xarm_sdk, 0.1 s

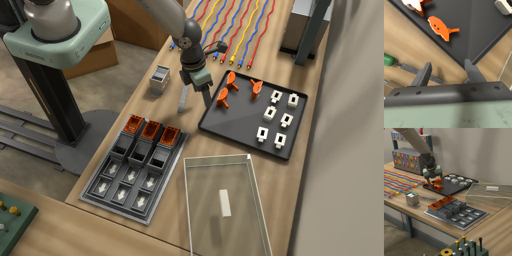R 593 -74 75, 23 2 -97, 69 -71 15, 69. Base. Camera 774 -690 814, -19 54 -82, 94 35 2
arm.set_servo_cartesian([593.2, -73.9, 75.2, 171.4, -9.9, 45.8])
arm.set_gripper_position(537)
base.move(0.0, 0.0, 0.0)

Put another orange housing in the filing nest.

arm.set_servo_cartesian([612.5, -16.2, 71.1, 172.9, -16.8, 28.0])
